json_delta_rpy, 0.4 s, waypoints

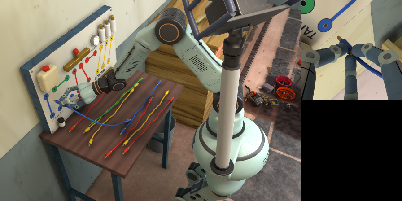R 607 277 1057, 72 59 -35, -69 62 -37, 7, tips 0 -16 147, 9 3 146, -9 3 146. Base. Camera -132 911 1948, 32 -64 -70, -89 -45 1

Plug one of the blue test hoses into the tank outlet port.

{"arm": {"position": {"x": 43.8, "y": 2.1, "z": 5.3}, "rotation": {"roll": 1.0, "pitch": 0.8, "yaw": -2.0}, "grip": 0.00, "thumb": {"thumb_x": 0.0, "thumb_y": 0.2, "thumb_z": 0.0}, "index": {"index_x": -5.7, "index_y": -0.5, "index_z": -2.4}, "middle": {"middle_x": 7.0, "middle_y": -1.2, "middle_z": -3.0}}, "base": {"forward": -0.1, "left": -0.1, "turn_left": 0.0}}
